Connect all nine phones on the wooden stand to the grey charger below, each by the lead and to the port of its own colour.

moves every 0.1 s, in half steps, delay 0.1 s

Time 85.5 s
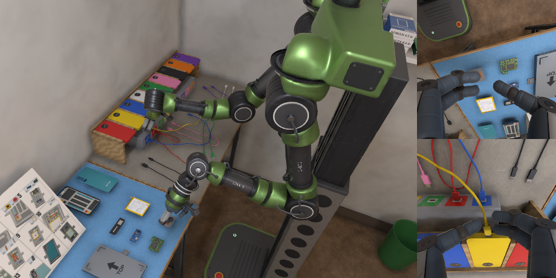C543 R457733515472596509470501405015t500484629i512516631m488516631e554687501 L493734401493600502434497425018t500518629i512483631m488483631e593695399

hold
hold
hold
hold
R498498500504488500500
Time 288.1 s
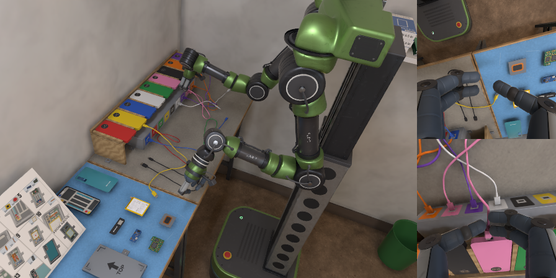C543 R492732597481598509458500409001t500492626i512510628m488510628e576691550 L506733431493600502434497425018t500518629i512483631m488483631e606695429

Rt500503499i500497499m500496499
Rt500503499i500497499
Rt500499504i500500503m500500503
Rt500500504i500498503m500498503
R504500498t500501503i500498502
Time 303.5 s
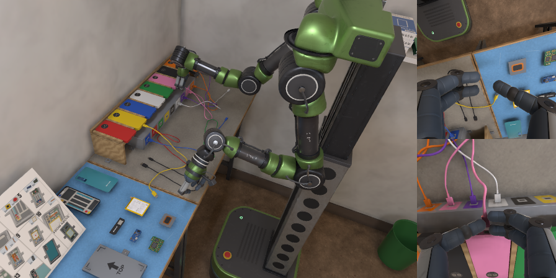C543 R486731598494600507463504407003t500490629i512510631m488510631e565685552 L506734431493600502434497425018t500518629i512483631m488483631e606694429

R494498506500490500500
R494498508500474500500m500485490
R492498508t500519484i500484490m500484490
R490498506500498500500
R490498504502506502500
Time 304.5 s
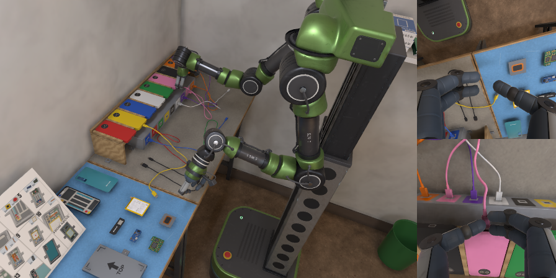C543 R486732599487599508476505403003t500490628i512510631m488510631e570688552 L507733431493600502434497425018t500518629i512483631m488483631e606695429

hold
hold
hold
R496498502t500515488i500487492m500487492
R500498500t500506497i500495498m500495498
Rt500499500i500501500m500501500
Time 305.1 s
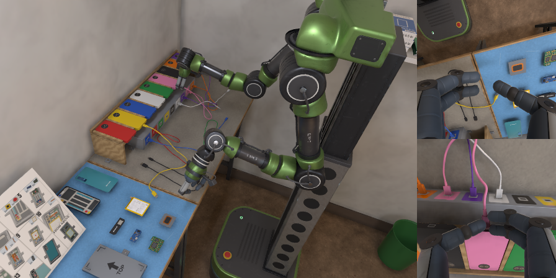C543 R486732599483598509476505403003t500490628i512510631m488510631e572689551 L506733431493600502434497425018t500518629i512483631m488483631e606695429

R502498500500500502500t500498500i500502500m500502500
R510502498500502506500t500496500i500504500m500504500
R520504495499504512500t500495500i500505500m500505500
R528506493499508514500t500495501i500505500m500505500
R530504493501508516500m500503500
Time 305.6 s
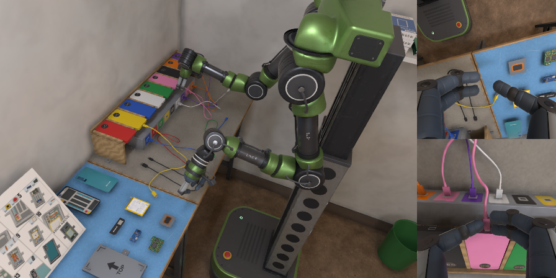C543 R487732599478597509474503403012t500486628i512515631m488515631e577691550 L506734431493600502434497425018t500518629i512483631m488483631e606694429

R532506493501508516500i500501500m500501500
R530506495501508516500i500500499
R522504497499506512500t500499500
hold
hold
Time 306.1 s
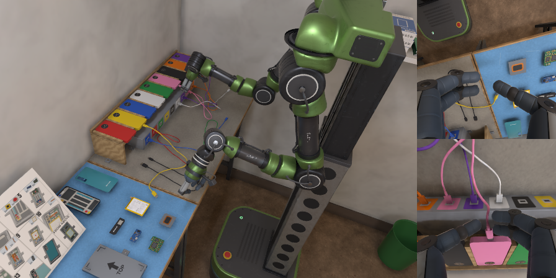C543 R492734598469595511469501405015t500483629i512516630m488516631e585695547 L506733431493600502434497425018t500518629i512483631m488483631e606695429

hold
hold
R496498496504490500500
R492496494508478500500
R490494492512470501500
R490494492512468501500
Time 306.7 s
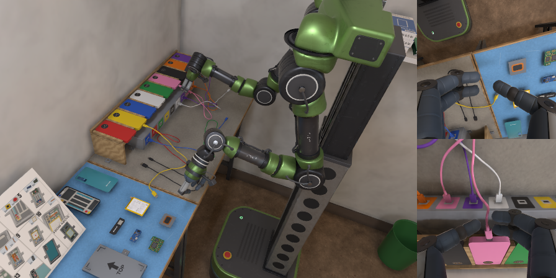C543 R491733598468594511476503403016t500483629i512516630m488516631e586695547 L506733431493600502434497425018t500518629i512483631m488483631e606695429

R492496490508476500500
R492498490
hold
R494498496
R494498500
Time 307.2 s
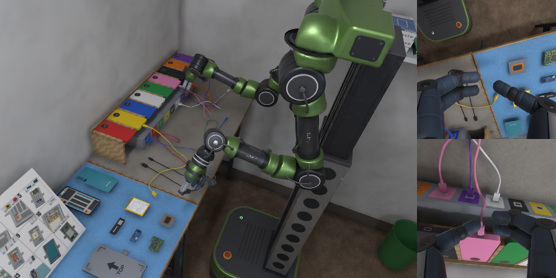C543 R489733596467594511489507401016t500483629i512516630m488516631e587696546 L506733431493600502434497425018t500518629i512483631m488483631e606695429

hold
R496496502498500494500
R496492500497500486500
R494490500493500480500t500499501
R494488500493500478500
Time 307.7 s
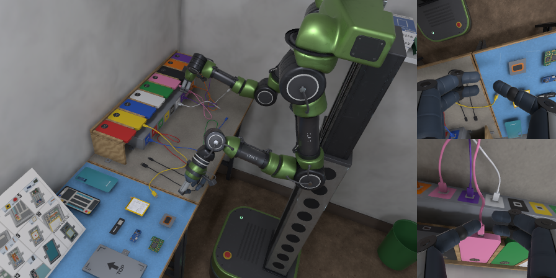C543 R489733596473596509489506401016t500483629i512516630m488516631e583694547 L506733431493600502434497425018t500518629i512483631m488483631e606695429

hold
R496492500496500492500
R496494498
R496494498500500500500t500501500
hold
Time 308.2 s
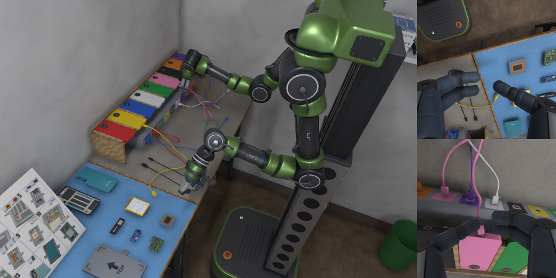C543 R489732596480598507488504401017t500482630i512516630m488516631e579693549 L506733431493600502434497425018t500518629i512483631m488483631e606695429

hold
hold
Rt500501499
hold
R494496498
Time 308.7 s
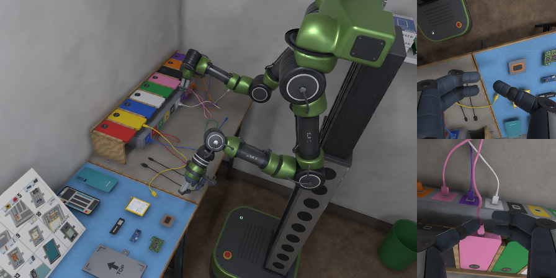C543 R489732596480598507488505401016t500483630i512516630m488516631e579693549 L506733431493600502434497425018t500518629i512483631m488483631e606695429

R494496496t500501499
R494494494t500501500
R494494494
R494494494
hold
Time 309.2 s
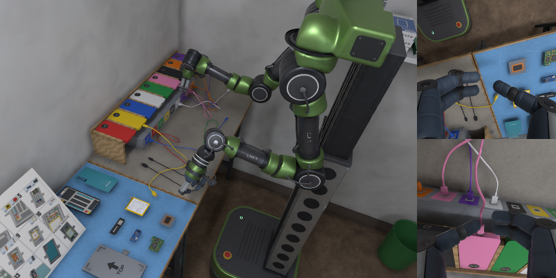C543 R489731595480598507488505401015t500484629i512516630m488516631e579693548 L506733431492600502434497425018t500518629i512483631m488483631e606695429

hold
R494498498
hold
hold
hold
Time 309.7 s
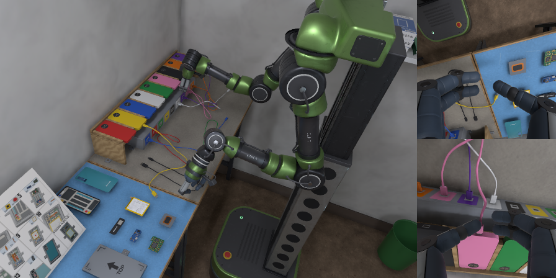C543 R489731595480598507488505401015t500484629i512516630m488516631e579693548 L507733431492600502434497425018t500518629i512483631m488483631e606695429

Rt500499501
hold
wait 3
R492498500
Rt500498501
R490500502
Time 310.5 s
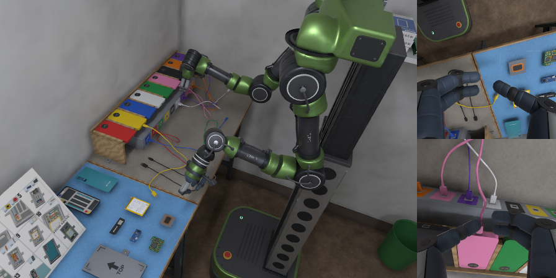C543 R489731595480598507488505401015t500484629i512516630m488516631e579693548 L507733431492600502434497425018t500518629i512483631m488483631e606695429

R488500501
R486500501
hold
hold
hold
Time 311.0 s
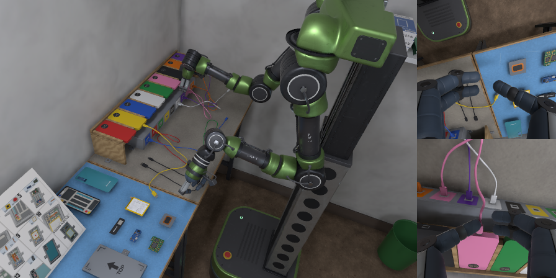C543 R489731595480598507488505401016t500483629i512516630m488516631e578692548 L507733431492600502434496425018t500518629i512483631m488483631e606695429

R484500501
R482500501
R480498499t500499502
R478498499
R478498499
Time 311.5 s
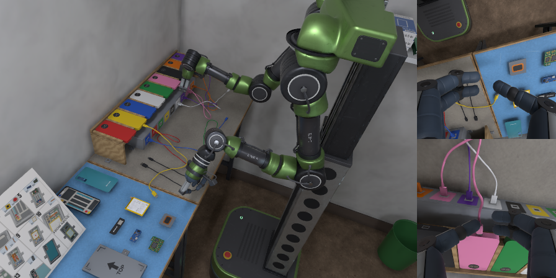C543 R489731595481598507487505401017t500482630i512516630m488516631e578692548 L507733431492600502434496425018t500518629i512483631m488483631e606695429

R476498499
hold
Rt500499501
Rt500499501
hold
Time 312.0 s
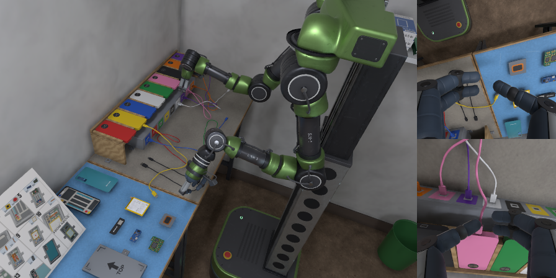C543 R488731595480598507487505401016t500483630i512516630m488516631e577692549 L507733431492600502434496425018t500518629i512483631m488483631e606695429

hold
R492498502500510502500t500498501
R502494500500522502500t500494501i500504500m500504500
R510480498500522500500t500493500
R520460495500514500500t500493500
R549448484
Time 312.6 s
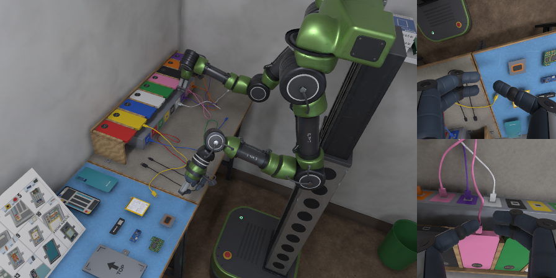C543 R488730595481598509478505403024t500478630i512519630m488519631e577692548 L506734431493600502434497425018t500518629i512483631m488483631e606695429

R578448468500500500500t500501500
R593460448500486496500
R585472432500472492500t500504500i500497500m500497500
R568486425498462490500t500503498i500498499m500497499
R550494424499456488500t500509495i500493497m500493497
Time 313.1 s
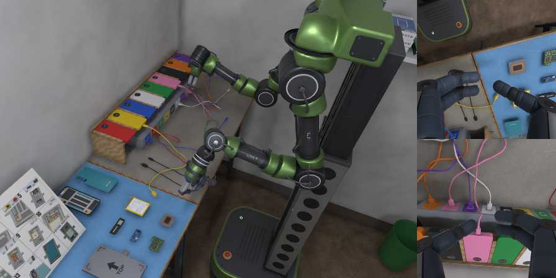C543 R503721586482598508485505401023t500479630i512519630m488519631e590697543 L507733431492600502434497425018t500518629i512483631m488483631e606694429

R535498426499454488500t500503498i500498499m500498499
R529500427500454490500t500507497i500495498m500495498
R529504427500452492500t500498503i500502502m500502502
R527506427500452492500t500497503
R527510429500452494500
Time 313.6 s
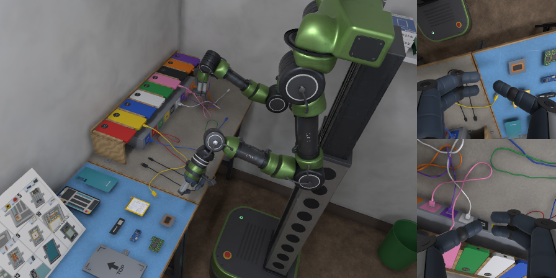C543 R510722571488599503518505402013t500485628i512515629m488515630e600699539 L506734431493600502434497425018t500518629i512483631m488483631e606695429

R525512431500452496500
R525516431500452496500m500501500
R525516431498452498500
R525518431498452498500
R525518431500452498500
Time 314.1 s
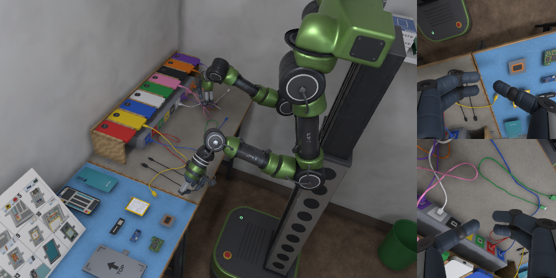C543 R515725556491600500551505414018t500482630i512517630m488517631e611700537 L506734431493600502434497425018t500518629i512483631m488483631e606695429

R525520431500452498500
R525520431500452500500
R525522431498452500500
R525522433498452500500
R525522433498452500500
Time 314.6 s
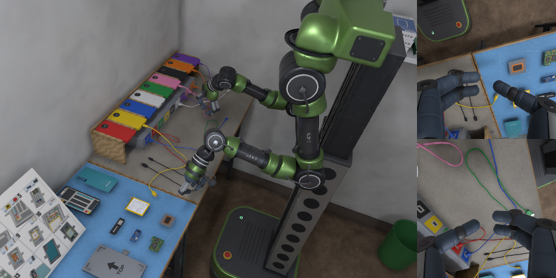C543 R519729542492600497577504436018t500482630i512517630m488517631e620700538 L506733431493600502434497425018t500518629i512483631m488483631e606695429

R525524433500452500500
R523526431500452500500
R523526431500452500500
R523528433498452500500
R523528433498450500500
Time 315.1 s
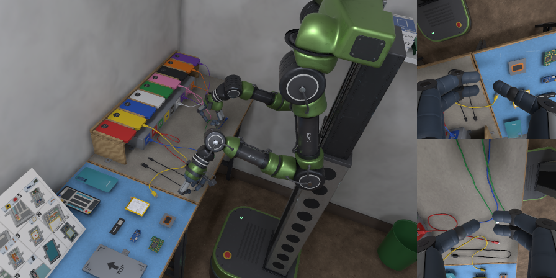C543 R524734528494600495594504466018t500482630i512517630m488517631e627699540 L506733431493600502434497425018t500518629i512483631m488483631e606695429

R523530433498452500500
R523532433500452500500
R525540433500452500500
R523550435498454500500
R518570451498466500500
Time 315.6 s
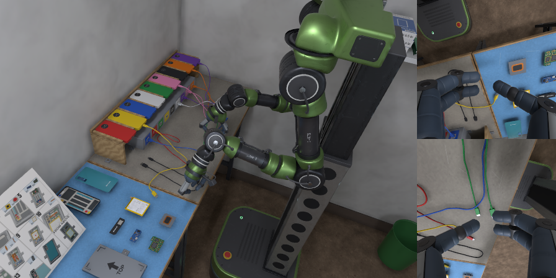C543 R529741514497600493600503500018t500482630i512517630m488517631e630699542 L506733431493600502434497425018t500518629i512483631m488483631e606695429

R511588470498478500500
R507590488
R504576496
R502548500
hold
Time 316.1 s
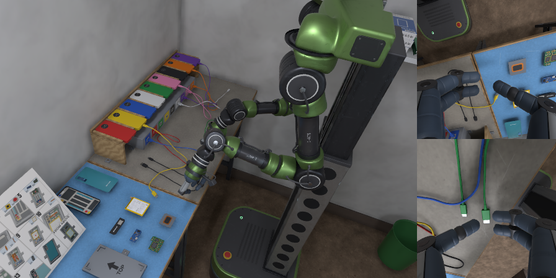C543 R530758509498600492599503513018t500482630i512517630m488517631e631699543 L506733431493600502434497425018t500518629i512483631m488483631e606695429

hold
hold
hold
R500500494
R498502490502502502500
R498508490
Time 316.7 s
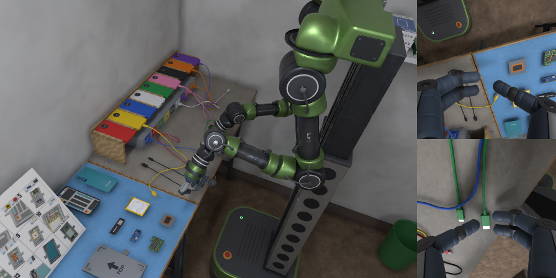C543 R530759508498600492599503513018t500482630i512517630m488517631e630699543 L506733431493600502434497425018t500518629i512483631m488483631e606695429

R498514494
R500518498500500500500
R502518500
R502512500
hold
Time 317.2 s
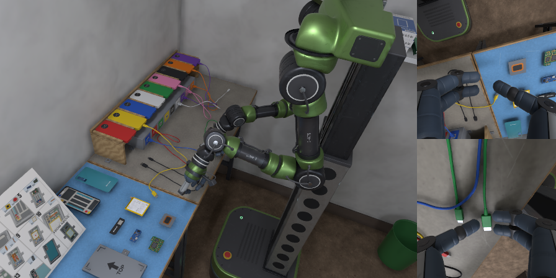C543 R530763508497600493599504512018t500482630i512517630m488517631e630699543 L506733431493600502434497425018t500518629i512483631m488483631e606695429

hold
Rt500504500i500496500m500496500
Rt500505500i500495500m500495500
Rt500505500i500495500m500495500
Rt500505500i500495500m500495500
Rt500504498i500497499m500497499
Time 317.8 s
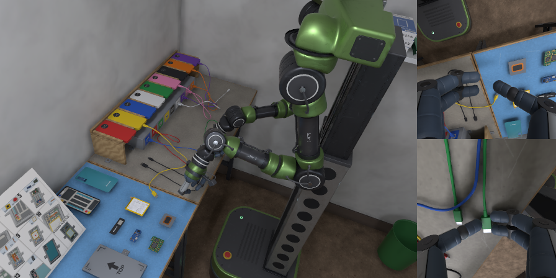C543 R530763507497600493599504512009t500486630i512513631m488513631e630699543 L506733431493600502434497425018t500518629i512483631m488483631e606695429

Rm500497498
Ri500498498
Rt500503498i500497498m500497498
Rt500503499m500497499
Ri500496499m500496499
hold
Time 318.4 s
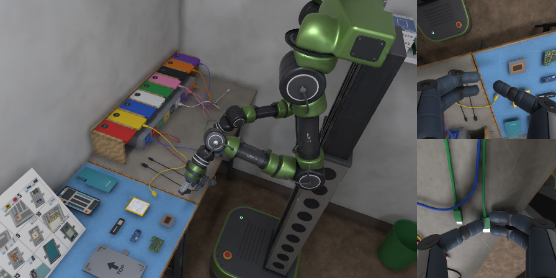C543 R530763507497600493599504512007t500488628i512512630m488512630e630699543 L506733431493600502434497425018t500518629i512483631m488483631e606695429

Rt500504498i500495498m500495498
hold
Rt500506497m500495497
hold
Ri500494497m500494497
Rt500507496m500493496
hold
Rt500508495i500493496
hold
Rt500509495i500492496m500492496
hold
Rt500510494i500491495m500491495
hold
hold
Rt500511493i500490495m500490494
hold
Rt500512492i500489494m500489493
hold
Rt500513491m500488493
hold
Rt500514490i500488493m500487492
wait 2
R498484504500502500500t500516489i500487492m500486491
R494464510500508500500
R485446521500520500500
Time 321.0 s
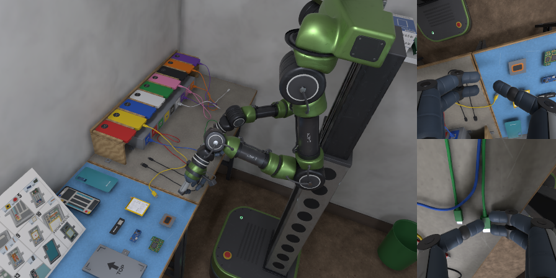C543 R530761508497600493599504511007t500488628i512512631m488512631e630699543 L506733431493600502434497425018t500518629i512483631m488483631e606695429

R479440531500532500500t500517488i500486492m500485491
R472448535500540500500
R472460535500546500500t500518487i500485491m500484490
R472474533500548500500
R472480533500550500500
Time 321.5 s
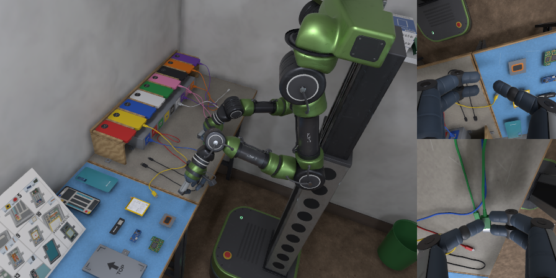C543 R524751514495600493599503484007t500488628i512512631m488512631e627699541 L506733431493600502434497425018t500518629i512483631m488483631e606695429

R473484531500550500500t500519486i500484490m500483489
R473486531502550500500
R475490529502550500500
R475490529502550500500
R475492529500550500500
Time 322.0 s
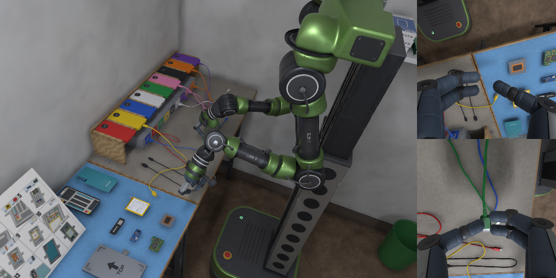C543 R519749521494600495587503450007t500488628i512512631m488512631e620700539 L506733431493600502434497425018t500518629i512483631m488483631e606695429

R473490527500550500500
R471492527500550500500
R471492527502550500500
R469494527502550500500
R469496527502550500500
